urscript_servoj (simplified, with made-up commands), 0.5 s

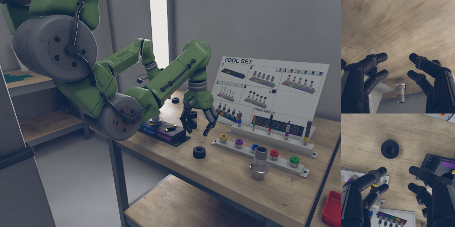R joints 2 -29 48 94 133 134 26, 416 -196 81, 13 4 -99, -24 97 0, 40, tips 18 -28 146, 18 28 147, -18 27 147, -18 -27 146. L joints -1 5 34 69 156 111 19, 600 141 83, 27 -21 -94, 60 80 0, 39, tips 19 27 147, 18 -27 146, -18 -27 146, -18 27 146. Torso joints 751. Base. Camera -162 -595 425, 68 63 -38, 66 -75 -4
right: servoj([0.0277, -0.5116, 0.8397, 1.6484, 2.3224, 2.3323, 0.4501])
right: rq_move(175)
right: set_thumb([0.018, -0.028, 0.146])
right: set_index([0.018, 0.028, 0.147])
right: set_middle([-0.018, 0.027, 0.147])
right: set_ring([-0.018, -0.027, 0.146])
left: servoj([-0.0100, 0.0884, 0.5885, 1.2029, 2.7156, 1.9426, 0.3348])
left: rq_move(177)
left: set_thumb([0.019, 0.027, 0.147])
left: set_index([0.018, -0.027, 0.146])
left: set_middle([-0.018, -0.027, 0.146])
left: set_ring([-0.018, 0.027, 0.146])
set_torso([0.751])
set_base([0.000, 0.000, 0.0000])

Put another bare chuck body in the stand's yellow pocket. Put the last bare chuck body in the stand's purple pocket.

right: servoj([0.0302, -0.5146, 0.8521, 1.6516, 2.3074, 2.3548, 0.4323])
left: servoj([-0.0088, 0.0932, 0.5841, 1.2152, 2.7067, 1.9609, 0.3270])
left: rq_move(176)
left: set_index([0.018, -0.027, 0.147])
set_torso([0.741])
set_base([0.000, 0.000, 0.0001])
